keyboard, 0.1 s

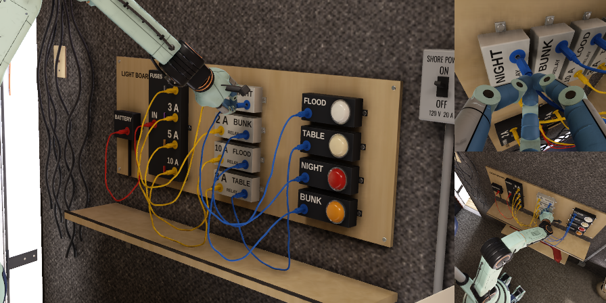R 13 202 1790, 42 42 80, -65 76 -5, 0, tips 0 -4 148, 6 4 150, -7 4 150. Base. Camera 583, 0 18 98, 100 -2 0

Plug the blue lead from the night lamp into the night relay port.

> z3 index -1 0 -1 middle 1 -1 -1
